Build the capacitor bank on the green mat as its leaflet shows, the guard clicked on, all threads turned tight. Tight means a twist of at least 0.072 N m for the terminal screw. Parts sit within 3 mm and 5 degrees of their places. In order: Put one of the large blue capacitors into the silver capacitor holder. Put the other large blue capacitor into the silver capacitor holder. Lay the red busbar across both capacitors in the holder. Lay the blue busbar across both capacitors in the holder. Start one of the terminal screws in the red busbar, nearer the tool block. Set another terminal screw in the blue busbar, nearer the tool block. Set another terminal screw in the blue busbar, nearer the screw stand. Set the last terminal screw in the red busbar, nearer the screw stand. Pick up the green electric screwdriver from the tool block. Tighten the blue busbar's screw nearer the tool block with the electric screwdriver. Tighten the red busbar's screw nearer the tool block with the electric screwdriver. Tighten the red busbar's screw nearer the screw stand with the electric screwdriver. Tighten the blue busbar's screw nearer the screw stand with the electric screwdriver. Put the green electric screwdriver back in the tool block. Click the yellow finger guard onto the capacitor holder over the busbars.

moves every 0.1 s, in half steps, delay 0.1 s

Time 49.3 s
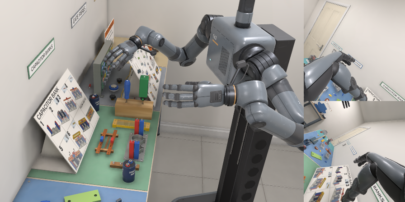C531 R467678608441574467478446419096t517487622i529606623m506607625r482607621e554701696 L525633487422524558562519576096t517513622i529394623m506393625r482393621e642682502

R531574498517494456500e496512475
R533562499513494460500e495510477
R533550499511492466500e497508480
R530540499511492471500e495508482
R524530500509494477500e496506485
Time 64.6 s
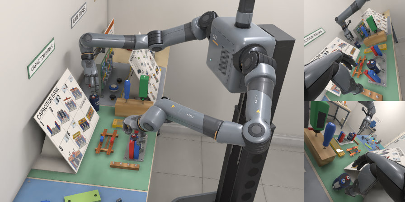C531 R436730651500600499528499404064t517506624i527586625m506587624r487540566e512674678 L492724549488598518556522420058t517491624i527416625m506416624r487460567e592674487

hold
hold
hold
R504530498
R505558496
R505564496503498500500
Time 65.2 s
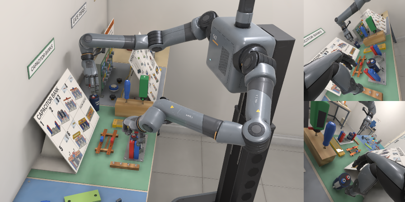C531 R436732651500600499528499404064t517506624i527586625m506587624r487540566e512674678 L492724547488598518554522419058t517491624i527416625m506416624r487460567e592674487

R501554498
R501544498
R498536499499500502500
R500522500
hold
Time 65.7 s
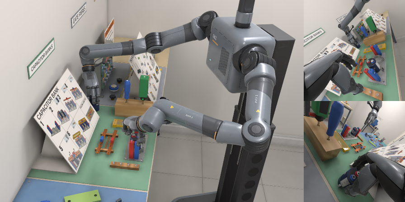C531 R437746650501600500529499404064t517506624i527586625m506587624r487540566e509673670 L492724547488598518555522419058t517491624i527416625m506416624r487460567e592674487

hold
hold
Rt500505500i500496500m500495500
hold
Ri500496500m500495500
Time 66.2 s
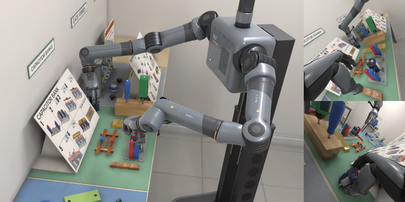C531 R437747650500600499529499404063t517507624i527586625m506586624r487540566e509673669 L492724547488598518555522419058t517491624i527416625m506416624r487460567e592674487

Rt500504500i500495500m500495500
Rt500504500m500495500
Ri500495500m500495500
Rt500499500i500495500m500495500
Ri500495500m500495500
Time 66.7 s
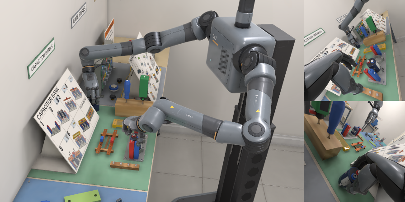C531 R437747650500600500529499404049t517513624i526579625m506578624r487540566e509673669 L492724547488598518555522419058t517491624i527416625m506416624r487460567e592674487

Ri499494500m500495500
Rt500504500i500498500m500499500
Rt501516499i500494499m500496499r500500498
Rt502526496i499491498m500492497r500500497
R502490497500502500500t502528494i499488497m500489496
R506470492500504500500t502528494i499485497m500486496r500500497
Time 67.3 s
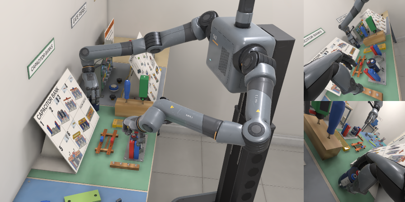C531 R437747650500600500529499404044t517514624i526575625m506574624r487540565e509673669 L492724547488598518555522419058t517491624i527416625m506416624r487460567e592674487

R513454489500508500500i499484497r500500497
R523444477500516500500
R535436464500522500500r500500497
R542428454500526500500
R545422451500530500500
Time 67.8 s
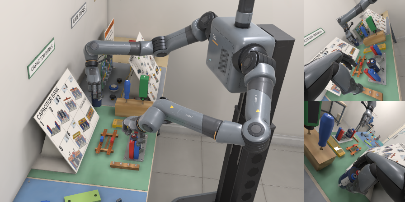C531 R440737646500600500519500402043t517515624i526574625m506574624r487540561e520684682 L491724547488598518555521419058t517491624i527416625m506416624r487460567e592674487

R546424445498532499500r500501498
R551432438498534499500
R559444434498538499500
R564454427498540499500r500501498
R568470425500542500500e544538490
